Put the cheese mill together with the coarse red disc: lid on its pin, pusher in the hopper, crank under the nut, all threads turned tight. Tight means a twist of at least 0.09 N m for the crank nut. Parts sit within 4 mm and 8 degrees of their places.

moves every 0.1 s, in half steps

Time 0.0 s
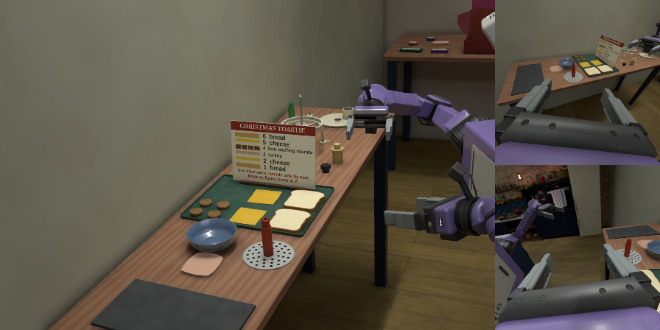C523 R569651616473514405404500527094e645674717 L565647505436527572577513563094e666683451

R500500500500500500497
R490506494503504499500
R474516485505510498494
R450532469510518496500
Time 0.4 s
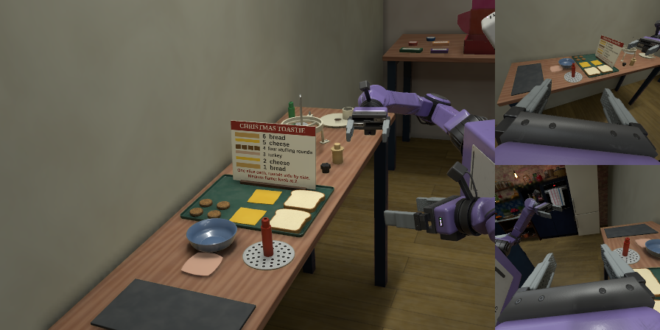C523 R568652615472515405404501529085e644673717 L565647505436527572577513563094e666683451

R428546455516528493493
R410558446521534491500
R400562439523540492494
R396562438522540489500
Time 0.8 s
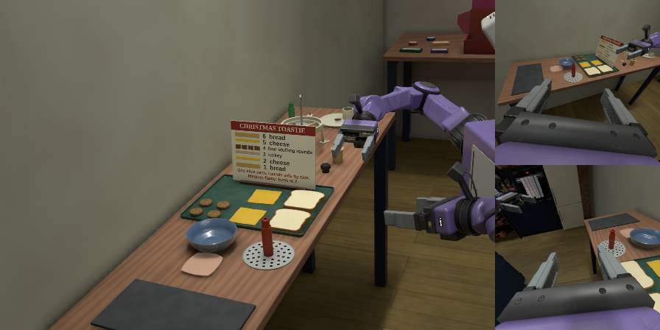C523 R555660607457526413410501544072e634661715 L565647505436527572577513563094e666683451

R398560439520540489500
R397560440521540487493e409358415
R397558440521542487500e405374398
R392556441519542484494
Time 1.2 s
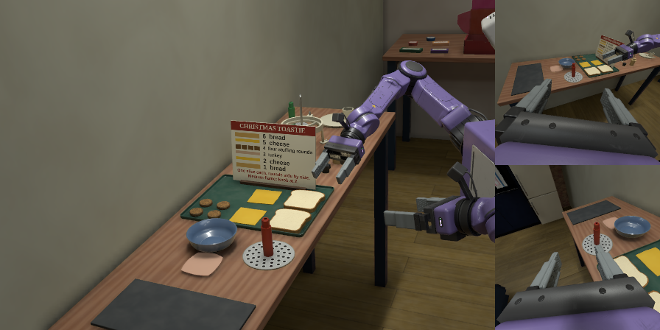C523 R536672596441541431424501565059e619640704 L565648505436527572577513563094e666683451

R391554440518544483500
R391552440516542483494
R391554440516544483500
R394552443514542482494
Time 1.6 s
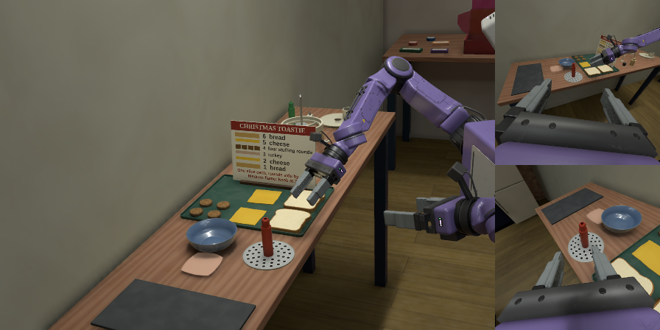C523 R518681586432554451442501581047e603630684 L565647505436527572577513563094e666683451

R397552445514540482500
R411544453511536483497
R430536460508528486500
R454522475504520491500
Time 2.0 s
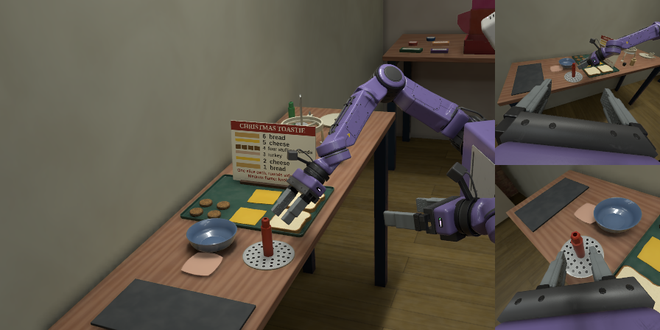C523 R504688579430563467458500591044e592630663 L565648505436527572577513563094e666683451

R475512488
R491504496
hold
hold
hold
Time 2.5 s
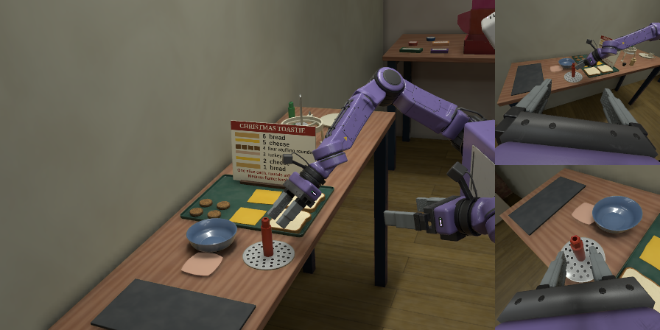C523 R502689578429564470461500592044e590631658 L565647505436527572577513563094e666683451

R489510495
R478522491
R466530488
R464532487
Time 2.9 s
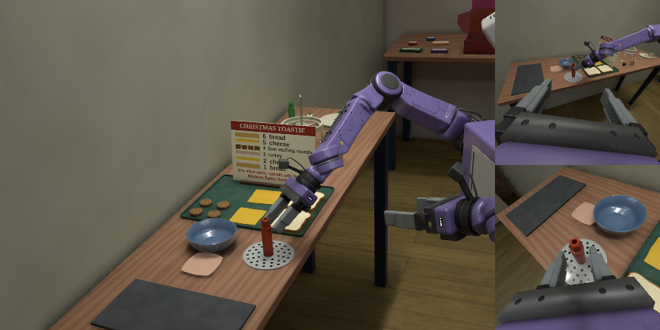C523 R498692576429564470461500592044e588633656 L565647505436527572577513563094e666683451

R470526488
R480520492
R489512495
R494506498
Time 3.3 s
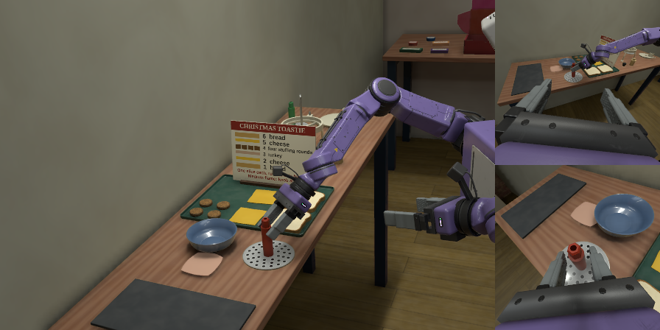C523 R495696575429564470461500592044e586637653 L565647505436527572577513563094e666683451

hold
R498500499
hold
R500500500500500500460
R500500500500500500460
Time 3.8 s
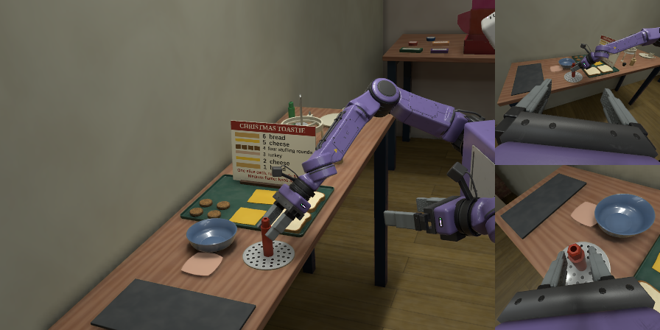C523 R495696575429564470461500592042e585637653 L565647505436527572577513563094e666683451

R500500500500500500460
R500500500500500500490
R500500500500500500490
R500500500500500500490
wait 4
R501478507
R504456517500502500500
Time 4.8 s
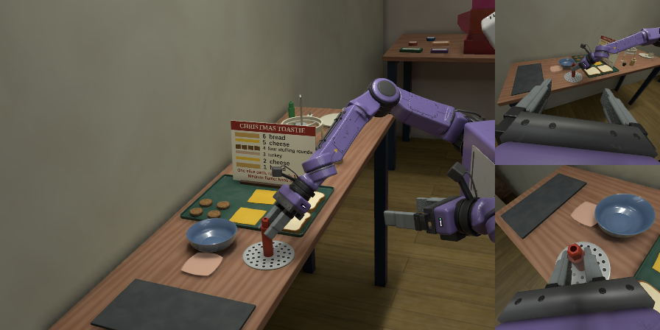C523 R495696575429564470461500592026e585637653 L565647505436527572577513563094e666683451

R507424540500510500500
R515406563500520500500
R518392583500528500500
R522388593500532500500
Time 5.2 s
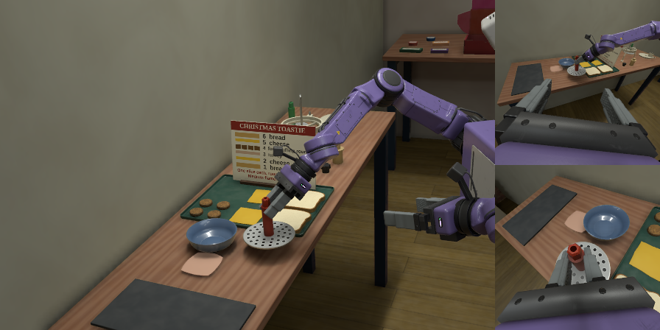C523 R496682583427564476469500595026e590630658 L565648505436527572577513563094e666683451

R523388598500532500500
R522388600500534500500
R521390602500534500500
R523388602500534500500e558452526
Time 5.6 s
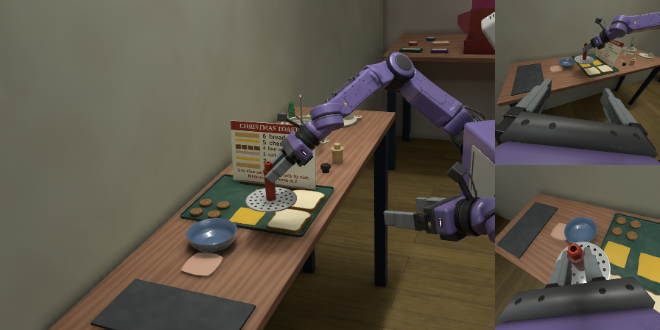C523 R499666597424564488484500599026e599621665 L565648505436527572577513563094e666683451

R523390602500534500500e558454522
R524390605502534501500
R525394608502536501500
R527400613500536500500
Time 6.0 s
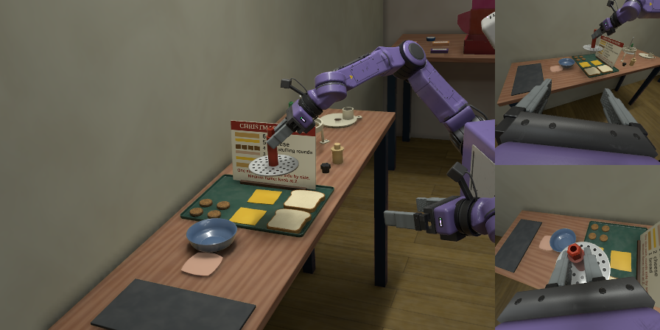C523 R503647616423564504505500600026e609614669 L565647505436527572577513563094e666683451

R528406617500536500500
R529412624500536500500
R529420629500536500500
R530428633500536500500
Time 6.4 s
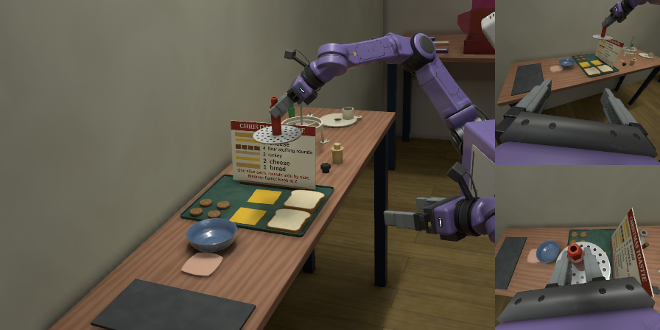C523 R508632635426564519525500597026e617611672 L565648505436527572577513563094e666683451

R532438638500536500500
R532446643502536501500
R533458646502538501500
R534466648502538501500
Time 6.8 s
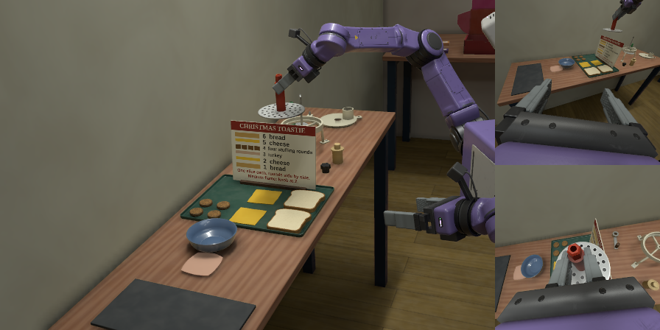C523 R513623658431564533543500590026e623610677 L565647505436527572577513563094e666683451

R534478648500538500500e524510536
R535486651500536500500e514524549
R535498653500536500500e505538561
R535506653500536500500e499548565
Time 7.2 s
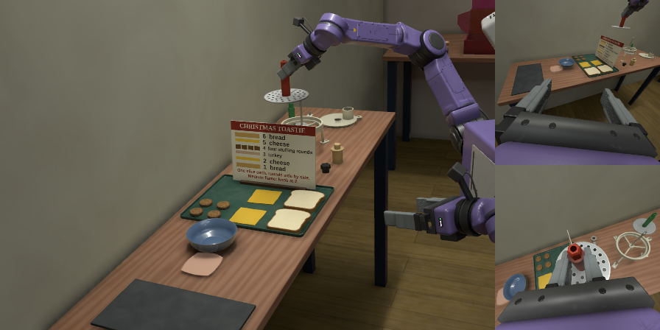C523 R518621682439564546560500580026e626613684 L565648505436527572577513563094e666683451

R534514650500536500500e498554564
R534518648502536501500e495556560
R534522648502536501500e495556554
R534522648502536501500e499548545
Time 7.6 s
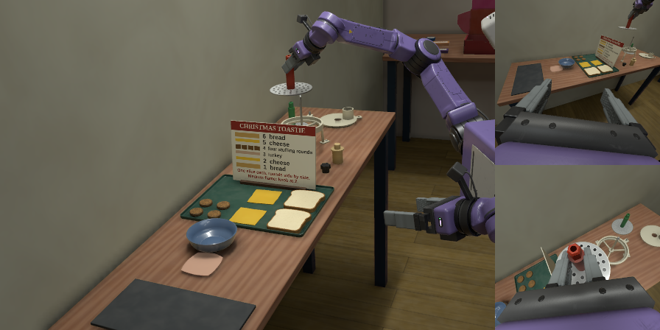C523 R524623706449564557575500566026e626622694 L565648505436527572577513563094e666683451

R534526648500536500500
R537526647500536500500
R536530644500536500500
R534530637502534501500
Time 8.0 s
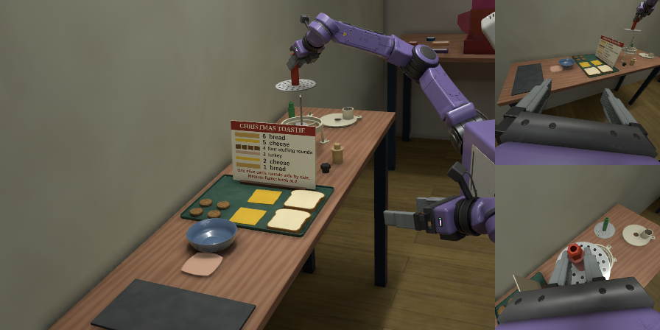C523 R529628729461565566586501550026e627627699 L565647505436527572577513563094e666683451

R529532618503526499500
R522534593503518499500
R515534558
R508532529
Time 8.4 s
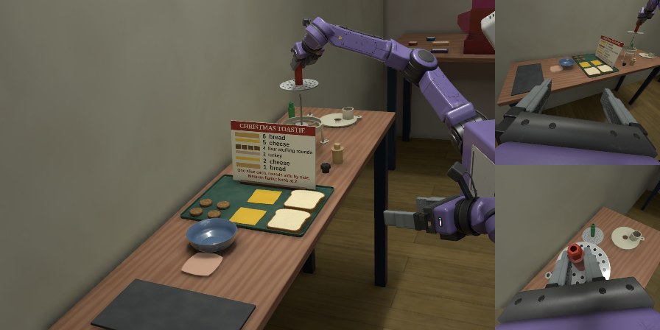C523 R533633745469564570592500540026e627631702 L565647505436527572577513563094e666683451

R503522508
hold
hold
hold
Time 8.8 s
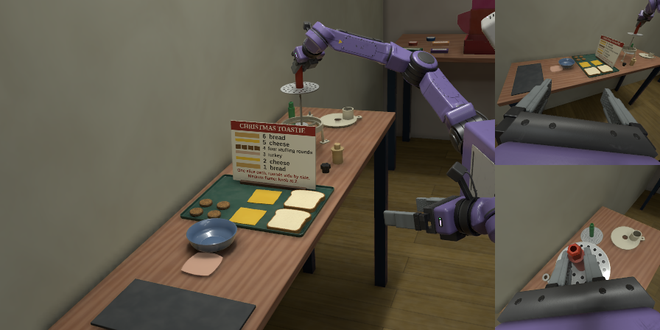C523 R533636747470564571592500539026e628633703 L565647505436527572577513563094e666683451

hold
R501514498
R500528496
R500534496e504526517
R499528497e502528516
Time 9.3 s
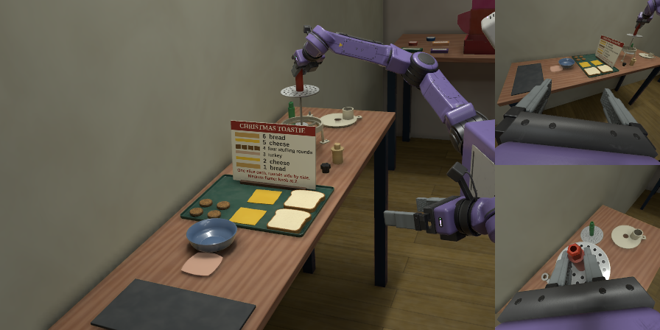C523 R533640747470564571592500539026e628634705 L565647505436527572577513563094e666683451

R500524500e501524513
R500520500e502522512
R501518498e500520511
R501518498e501518509
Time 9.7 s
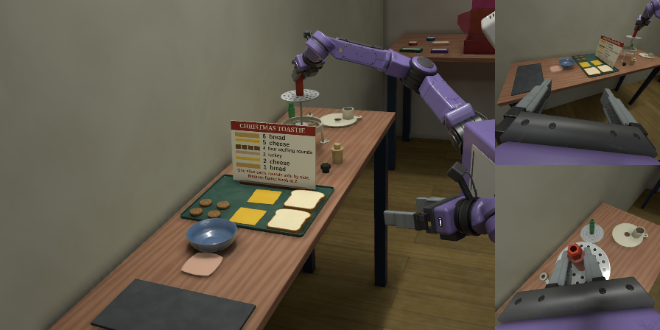C523 R533643747470564571592500539026e628638707 L565647505436527572577513563094e666683451

Re500514506
R502508501
hold
hold
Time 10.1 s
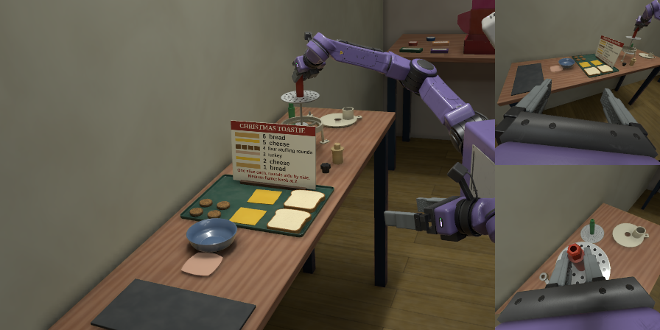C523 R533644746469563571592500539026e628640708 L566648505436527572577513563094e666683451

hold
R498502504
R498498504
R498502504
R499508502
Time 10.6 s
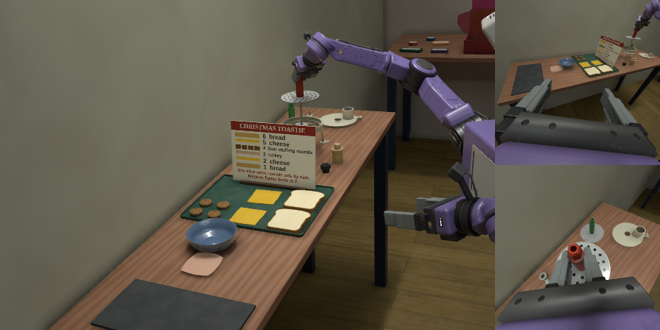C523 R533644747470564571592500539026e628640707 L565648505436527572577513563094e666683451

hold
hold
hold
hold
R502518501
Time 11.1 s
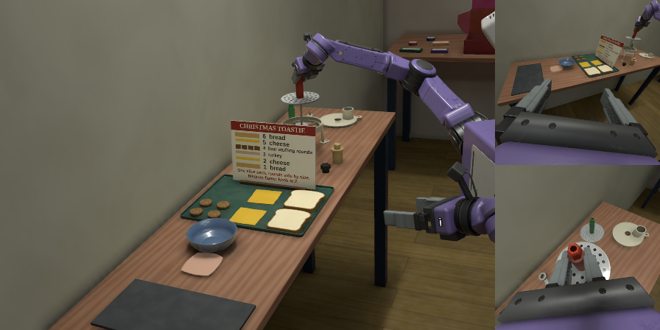C523 R533645747470564571592500539026e628640708 L565647505436527572577513563094e666683451

R502536501
R502558501
R500570500
R500576500
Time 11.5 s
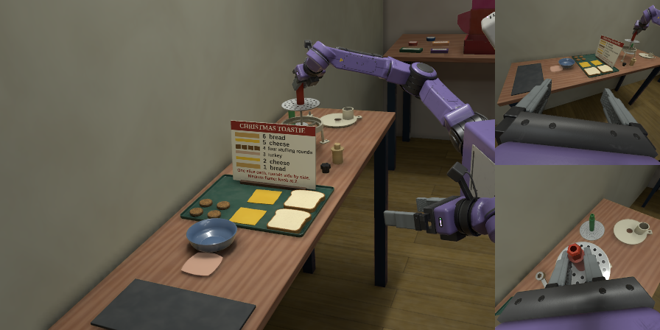C523 R533653747470564571592500539026e629644710 L565647505436527572577513563094e666683451

R500578500
R500572500
R500566500
R500552500
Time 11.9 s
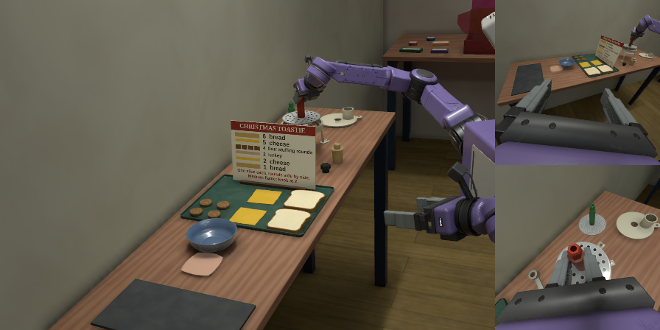C523 R533665747470564571592500539026e631650712 L565647505436527572577513563094e666683451

R500538500
R500528500
R500522500
R500516500
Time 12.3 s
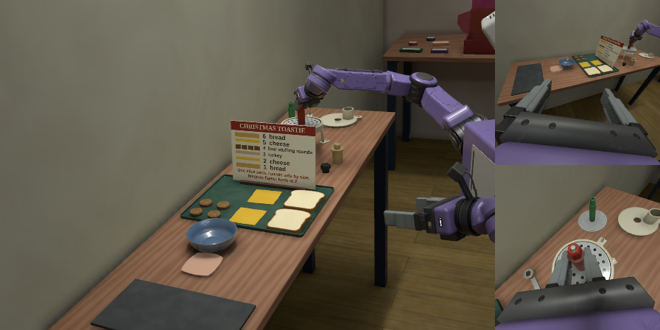C523 R533671747470564571592500539026e632653713 L565647505436527572577513563094e666683451

R500510500500500500519
hold
hold
hold
hold
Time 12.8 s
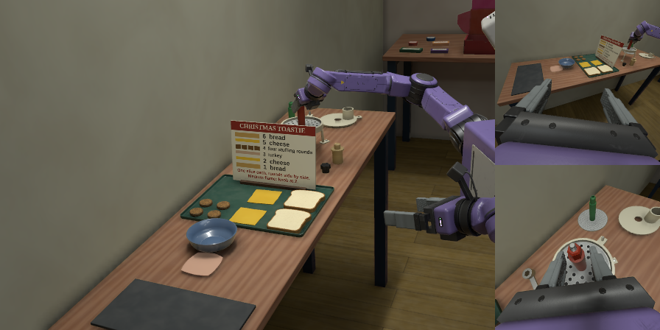C523 R533672747470564571592500539045e632653713 L565647505436527572577513563094e666683451

hold
R509486484
R517468468e506504502
R533436457502500501500e513512505
R552414459503500503500e514520508
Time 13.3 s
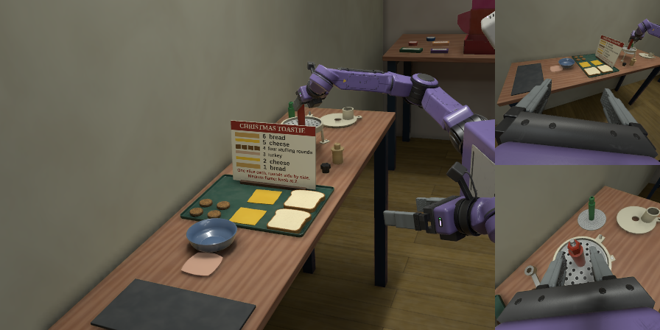C523 R536668743470564571592500539045e633654714 L565648505436527572577513563094e666683451

R577410480506500502500e529542514
R602422503507500503500e540564519
R624446525507502503500e553588518
R637466530507502503500e561598514
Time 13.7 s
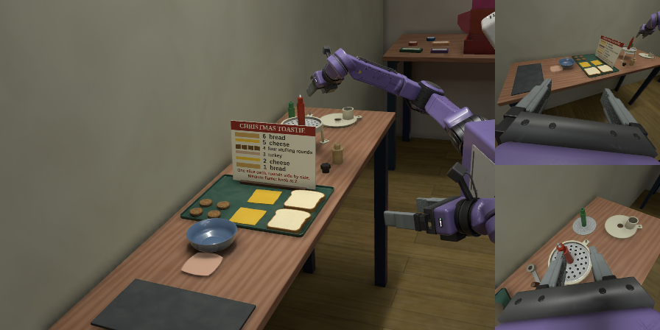C523 R547656741468561572592500540045e639663716 L565648505436527572577513563094e666683451

R641482521507502503500e562598506
R635488503507502503500
R612494490508502501500
R585494483
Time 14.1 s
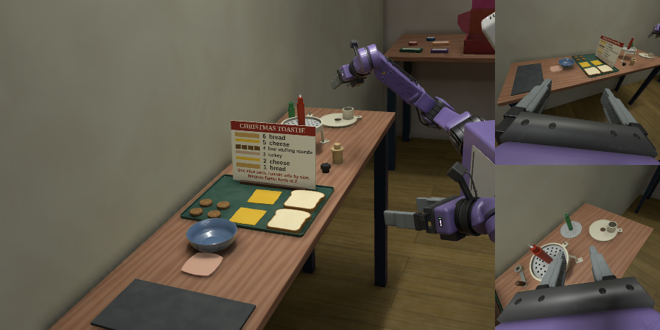C523 R569652744467557575592501540045e649678717 L565647505436527572577513563094e666683451

R550498488
hold
R509502499500502500500
hold
